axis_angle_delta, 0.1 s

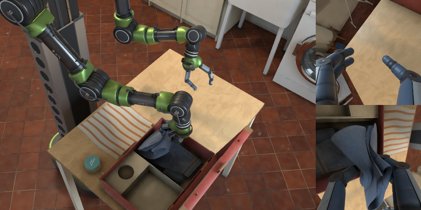R 576 -39 171, -44 0 -90, -90 0 44, 8, tips 0 -10 143, 12 15 146, -12 15 146. L 525 283 176, 66 -5 -75, -63 -58 -52, 60, tips 0 39 146, 12 -38 147, -12 -39 147. Base. Camera 971 -680 1323, -36 50 -79, 78 63 5

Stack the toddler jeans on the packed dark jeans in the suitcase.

right position: 3.0 -0.1 -2.3; rotation: -0.03 -1.00 0.00 0.9; gripper: 0.0; thumb: 0.0 1.0 -0.4; index: 0.0 -1.0 -0.4; middle: 0.0 -1.1 -0.4
left position: 0.0 0.0 0.0; gripper: 6.0; thumb: 0.0 0.0 0.0; index: 0.0 0.0 0.0; middle: 0.0 0.0 0.0
base: 0.0 0.0 0.0
